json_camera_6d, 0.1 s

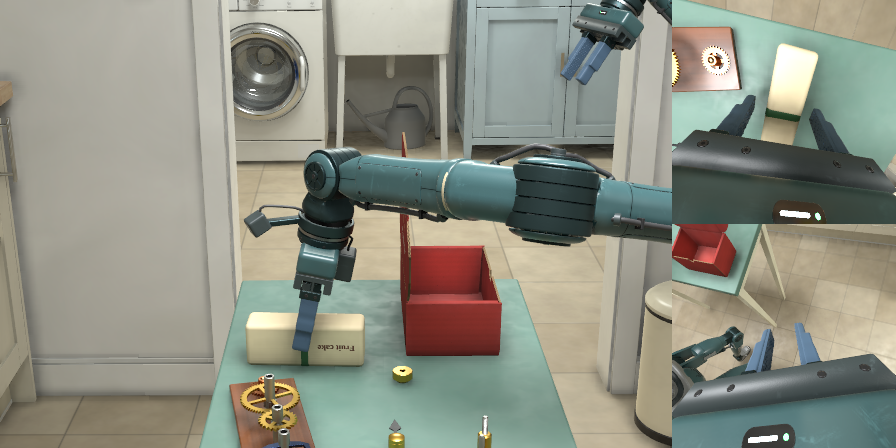R 404 -252 1786, -55 84 2, -44 -31 85, 31. L -39 130 1358, -19 91 36, 7 -36 93, 77. Base. Camera 642, -1 -94 -35
{"right": {"position": [0.404, -0.252, 1.786], "rotation": [-0.713, -0.455, -0.534, -0.438, -0.306, 0.846], "gripper": 0.031}, "left": {"position": [-0.039, 0.130, 1.358], "rotation": [-0.980, -0.197, -0.005, 0.066, -0.355, 0.932], "gripper": 0.077}, "base": [0.000, 0.000, 0.000]}

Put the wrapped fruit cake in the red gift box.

{"right": {"position": [0.404, -0.252, 1.785], "rotation": [-0.713, -0.455, -0.533, -0.438, -0.305, 0.846], "gripper": 0.031}, "left": {"position": [-0.040, 0.131, 1.358], "rotation": [-0.980, -0.199, -0.006, 0.066, -0.356, 0.932], "gripper": 0.074}, "base": [0.000, 0.000, -0.001]}
